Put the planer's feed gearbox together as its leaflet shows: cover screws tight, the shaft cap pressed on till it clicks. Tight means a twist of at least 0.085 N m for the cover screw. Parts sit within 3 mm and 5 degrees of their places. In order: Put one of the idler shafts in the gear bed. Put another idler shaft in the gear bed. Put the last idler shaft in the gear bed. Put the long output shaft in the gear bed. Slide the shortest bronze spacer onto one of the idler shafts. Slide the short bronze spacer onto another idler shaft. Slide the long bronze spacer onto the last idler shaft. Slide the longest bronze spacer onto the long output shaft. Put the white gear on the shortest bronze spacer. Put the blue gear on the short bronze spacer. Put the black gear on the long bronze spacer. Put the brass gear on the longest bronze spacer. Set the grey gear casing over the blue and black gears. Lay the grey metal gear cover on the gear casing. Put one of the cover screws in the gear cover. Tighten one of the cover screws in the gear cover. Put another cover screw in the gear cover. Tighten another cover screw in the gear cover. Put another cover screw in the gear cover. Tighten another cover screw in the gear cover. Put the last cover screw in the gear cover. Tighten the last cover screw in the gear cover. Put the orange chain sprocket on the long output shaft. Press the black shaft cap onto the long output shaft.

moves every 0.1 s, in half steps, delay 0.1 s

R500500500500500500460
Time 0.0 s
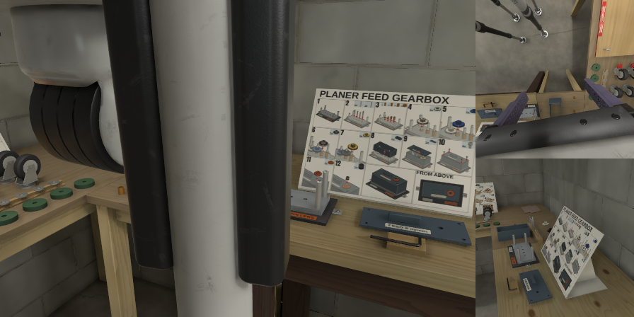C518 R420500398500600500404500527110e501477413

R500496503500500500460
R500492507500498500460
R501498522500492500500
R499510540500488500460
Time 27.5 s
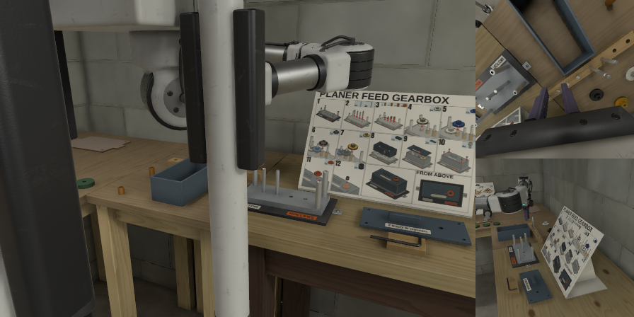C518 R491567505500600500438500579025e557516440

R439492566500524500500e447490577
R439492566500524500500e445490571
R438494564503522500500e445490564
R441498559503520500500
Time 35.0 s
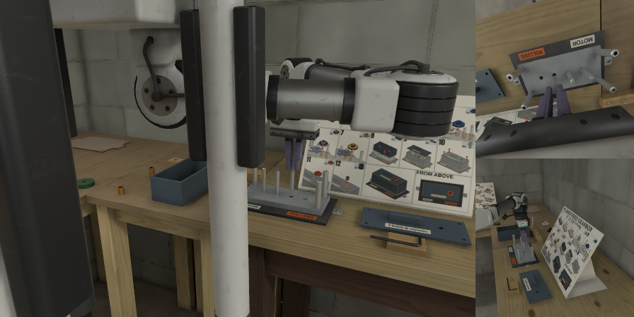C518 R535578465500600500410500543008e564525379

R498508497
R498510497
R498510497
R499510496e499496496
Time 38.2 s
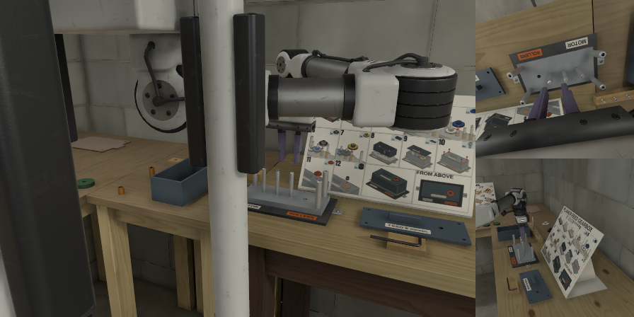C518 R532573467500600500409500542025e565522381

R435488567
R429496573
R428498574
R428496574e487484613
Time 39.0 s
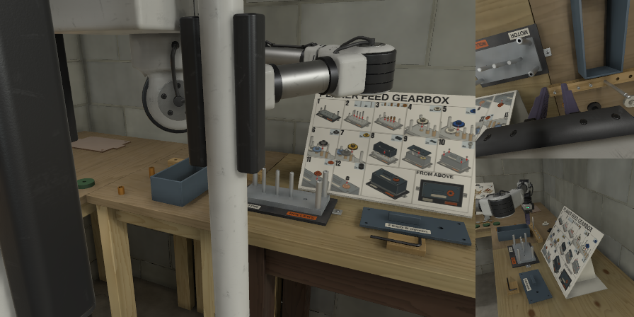C518 R502569498500600500409500542025e562516427

R429496576
R429496576
R430496574
R436496568e446494573
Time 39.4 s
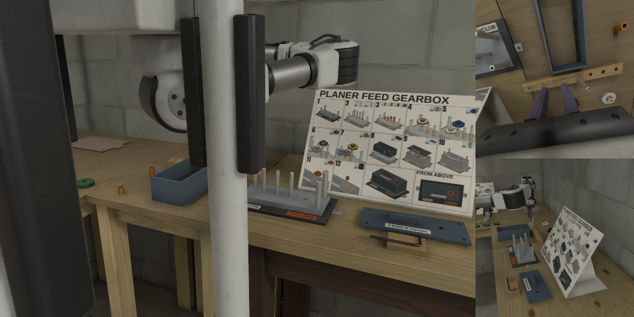C518 R487568514500600500409500542025e552514448

R443496558e448492562
R459498542
R477500526
R491500511
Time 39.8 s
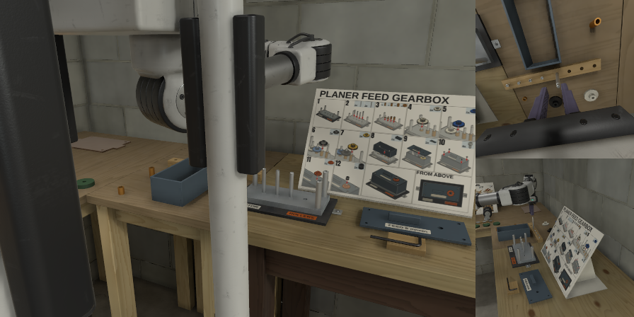C518 R476568525500600500409500542025e541514462

R498500504
hold
R500500500
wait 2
R501508502
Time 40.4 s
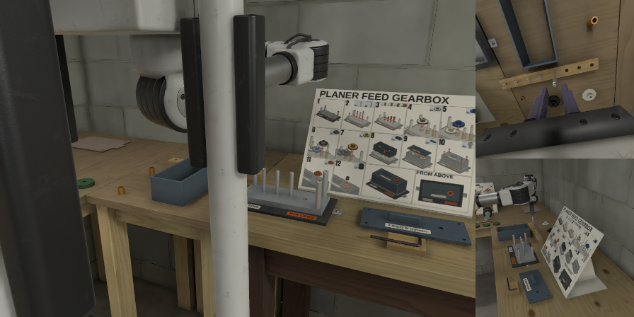C518 R475568526500600500409500542025e540514463

R501520502
R501534502
R500542500
R500542500
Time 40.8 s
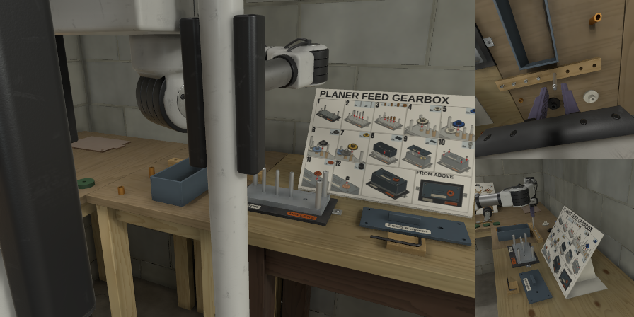C518 R475573526500600500409500542025e540516463

R500538500e498514504
R500530500e500506500
R500522500
R500512500
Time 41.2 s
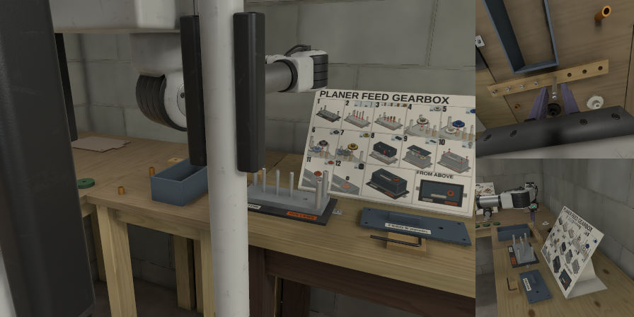C518 R475581526500600500409500542025e540519463

hold
hold
R500500500500500500474
hold
hold
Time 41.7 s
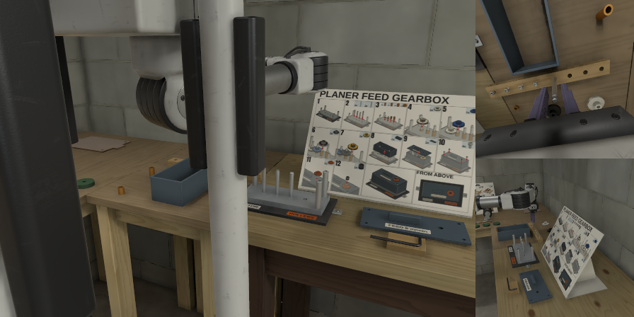C518 R475581527500600500409500542025e540520463

hold
hold
hold
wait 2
R500488500
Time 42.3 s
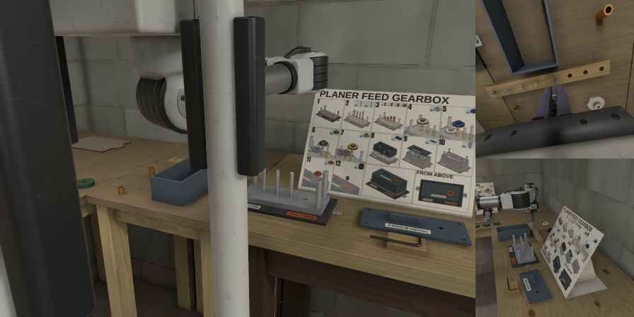C518 R475581527500600500409500542009e540520463

R500472500
R503448498
R507432493
R519428482e515462480
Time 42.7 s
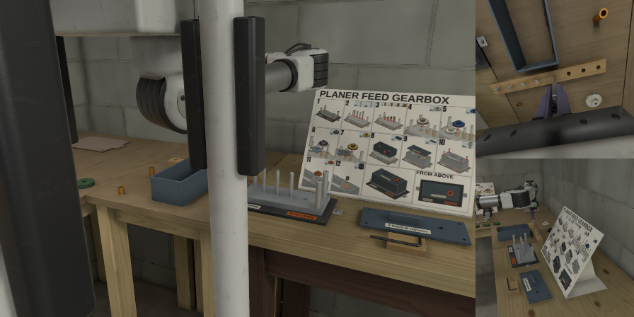C518 R475575526500600500409500542009e541518463

R533438467e526466467
R554460449e544478444
R569480436e554490427
R576486428e557498415
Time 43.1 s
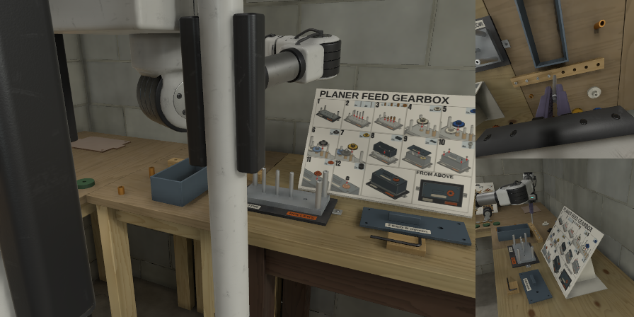C518 R483563519500600501409500542009e547511455

R577488425e554498407
R579490424
R580488426
R578488427
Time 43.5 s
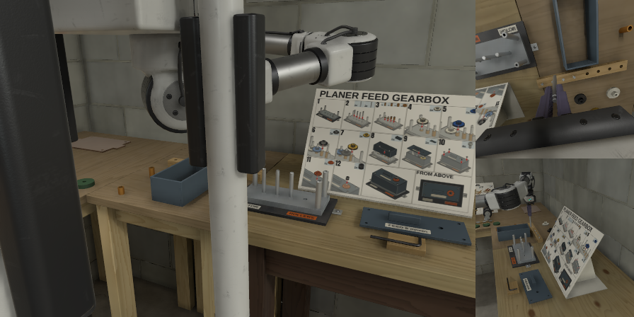C518 R499560503500600501409500542009e559511435

R577490425e527502397
R579490424
R580488426
R578488427
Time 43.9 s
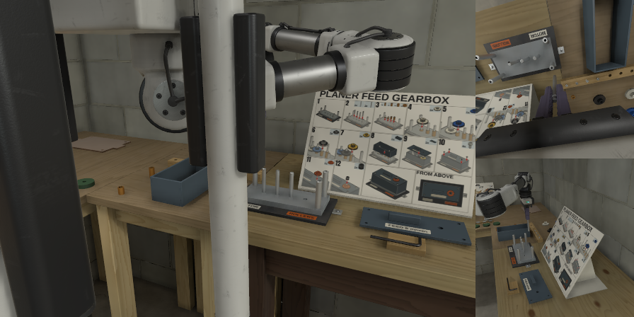C518 R516558487500600501409500542009e565513412

R578490427e497488389
R575490429e488472391
R568494434e485484403
R556514448e488514425
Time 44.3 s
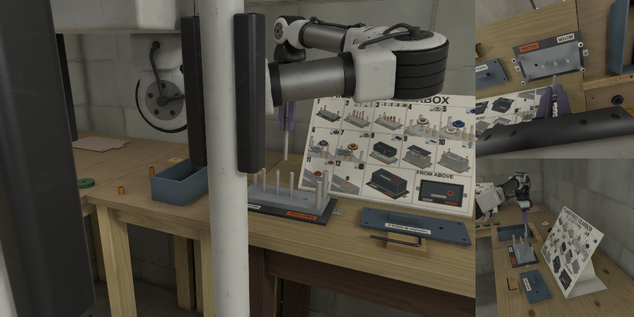C518 R533555471500600500409500542009e565512387

R544540461e490528445
R529564475e493534463
R516574484
R505558494
